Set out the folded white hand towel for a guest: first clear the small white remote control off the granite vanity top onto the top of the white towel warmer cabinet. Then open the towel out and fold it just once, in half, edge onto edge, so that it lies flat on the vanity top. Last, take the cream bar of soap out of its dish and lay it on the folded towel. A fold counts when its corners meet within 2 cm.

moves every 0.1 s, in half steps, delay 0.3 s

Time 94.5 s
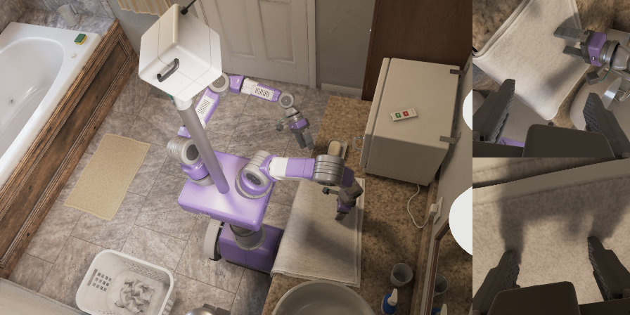C558 R541923424483599504480501402080e526796408 L513876480531567432536426444080e424820536

R543502493500506500500
R545502493500506500500
R544502495500506500500
R544502495500506500500
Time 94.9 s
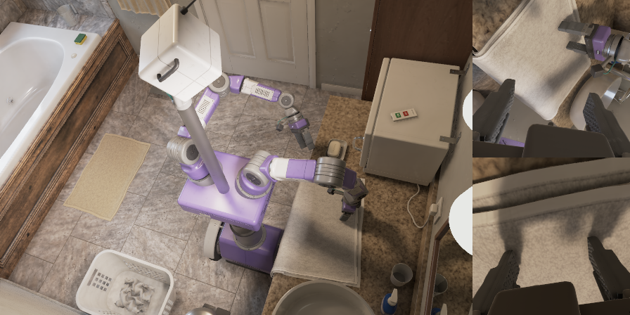C558 R548923423483599504478501403080e527798406 L513876480531567432536426444080e424820536

R545502493500506498500
R543502493500506498500
R536502495500506500500
R522502496
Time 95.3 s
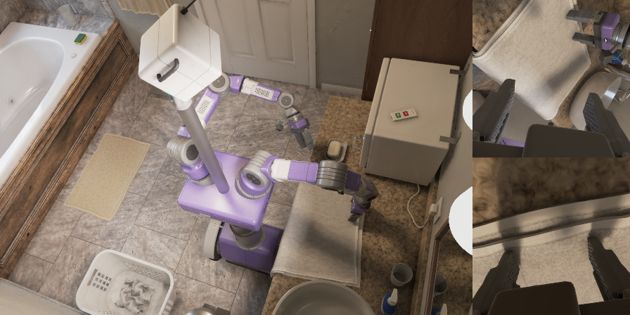C558 R557924422483598505473500404080e529802406 L513876480531567432536426444080e424820536

hold
hold
hold
hold
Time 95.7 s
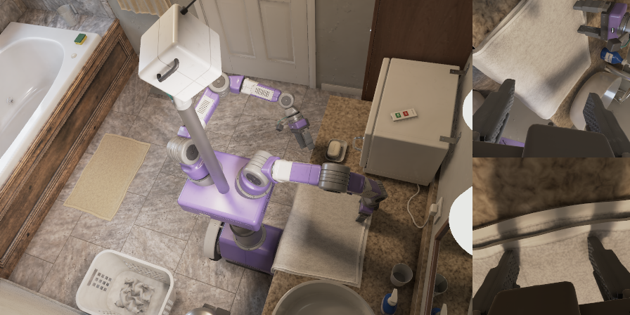C558 R564924421483598506469500405080e531806405 L513876480531567432536426444080e424820536

hold
R500504500
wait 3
R488484497
R475472492498498500500
R457478483498496500500
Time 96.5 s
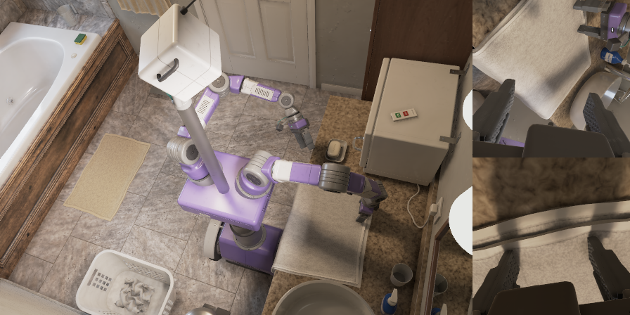C558 R564924421484599506469501405080e531806405 L513876480531567432536426444080e424820536

R445490478500494500500
R443502478
R451510480500496500500
R467518486
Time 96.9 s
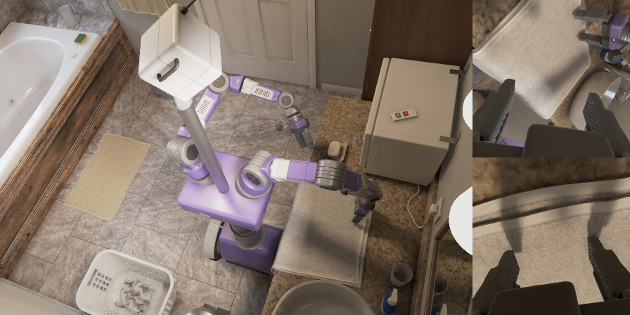C558 R558920418484599505471500404080e528800405 L513876480531567432536426444080e424820536

R480524493
R490518495
hold
hold
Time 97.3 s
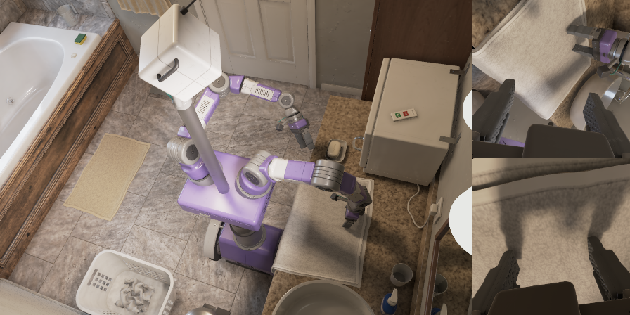C558 R549922414484599504474500403080e525797404 L513876480531567432536426444080e424820536

R500502500
R500504500
hold
R500504500
R502504500
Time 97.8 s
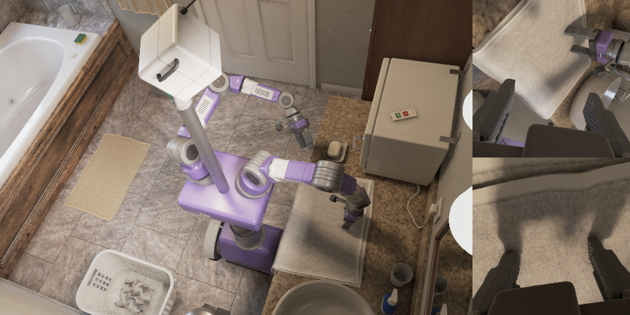C558 R548924414484599504474500403080e525798403 L513876480531567432536426444080e424820536

R514504497
R531504494500504500500
R541506493
R545504493500504500500
R543504493500504500500
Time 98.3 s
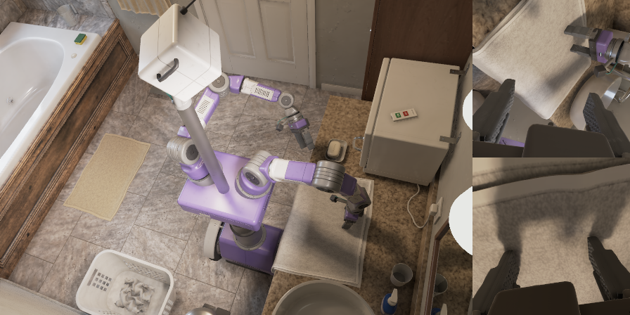C558 R549924414484599504474500404080e526799403 L513876480531567432536426444080e424820536

R543506493500504500500
R541506493500504500500
R537506493500504498500
R524506496500502498500
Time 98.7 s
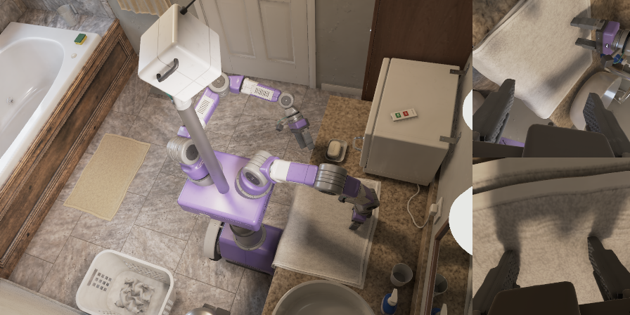C558 R557924412483599505471500404080e528803402 L513876480531567432536426444080e424820536

hold
hold
hold
hold
